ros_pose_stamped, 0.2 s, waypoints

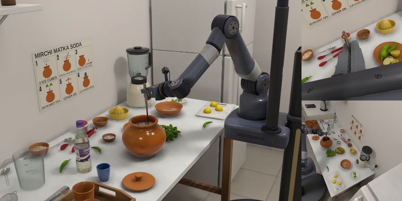R 482 358 302, 93 -27 -25, -28 -96 0, 2. Base. Camera -330 1736 817, 46 -82 -33, -87 -48 -3
pose: {position: {x: 0.4818, y: 0.3581, z: 0.3020}, orientation: {x: 0.782, y: -0.111, z: 0.607, w: 0.084}}
gripper: {position: 0.0021}
base: {forward: 0.0000, left: 0.0000, turn_left: 0.000}

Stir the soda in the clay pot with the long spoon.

pose: {position: {x: 0.5255, y: 0.3756, z: 0.3018}, orientation: {x: 0.800, y: -0.107, z: 0.584, w: 0.081}}
gripper: {position: 0.0002}
base: {forward: -0.0002, left: -0.0002, turn_left: 0.000}
